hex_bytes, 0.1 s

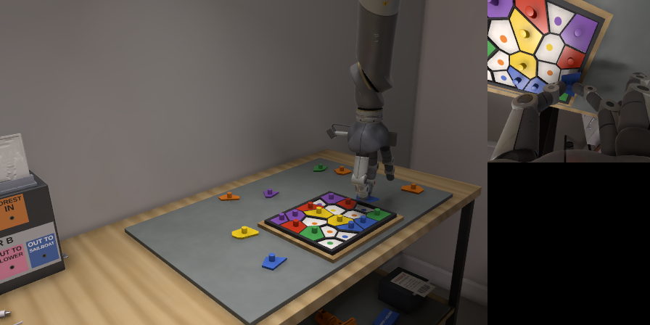R 287 408 955, 1 100 0, 55 0 83, 10, tips 0 -17 176, 30 113 167, 0 16 178, -30 111 168. Base. Camera 487, -1 32 95, 100 4 0

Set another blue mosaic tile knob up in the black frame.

7FF7F48517FE80C845FFF800800800800800800800800800800800800800800800
